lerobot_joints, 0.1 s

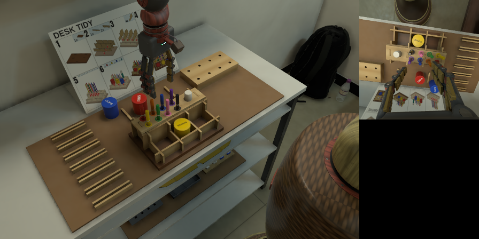R joints 7 20 33 87 1 40 4, 606 -65 982, -1 1 -100, 20 98 0, 74. Torso joints 309. Base. Camera 182 521 1604, 35 -58 -74, -86 -51 -1
{"j1.pos": 6.7, "j2.pos": 20.1, "j3.pos": 32.6, "j4.pos": 87.4, "j5.pos": 0.6, "j6.pos": 40.2, "j7.pos": 4.3, "grip.pos": 56, "t1.pos": 308.8, "forward.pos": 0.0, "left.pos": 0.0, "turn_left.pos": 0.0}

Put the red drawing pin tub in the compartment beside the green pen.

{"j1.pos": 7.0, "j2.pos": 26.5, "j3.pos": 30.6, "j4.pos": 80.5, "j5.pos": 0.3, "j6.pos": 42.1, "j7.pos": 4.2, "grip.pos": 56, "t1.pos": 308.8, "forward.pos": 0.0, "left.pos": 0.1, "turn_left.pos": 0.0}
